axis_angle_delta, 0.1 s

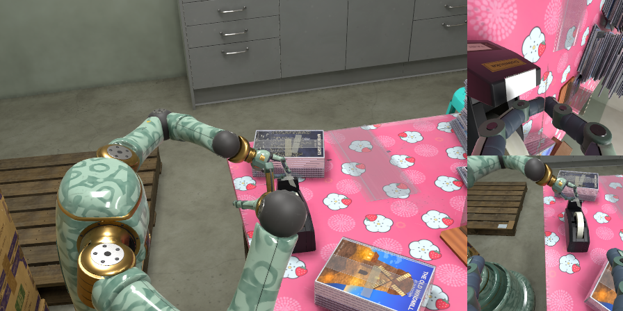R 356 -154 314, 1 87 -50, 100 0 2, 83, tips 0 -50 96, 0 49 97. L 472 199 112, 83 -11 -55, 56 11 82, 0, tips 0 3 96, 0 -4 96. Camera 240 -869 873, 8 84 -54, 99 -14 -7

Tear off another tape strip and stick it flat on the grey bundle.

right rotation: -0.44 -0.89 -0.14 0.1
left position: -0.1 3.0 0.2; rotation: 0.48 0.11 0.87 4.1; thumb: 0.0 -0.9 -0.5; index: 0.0 1.2 -0.6
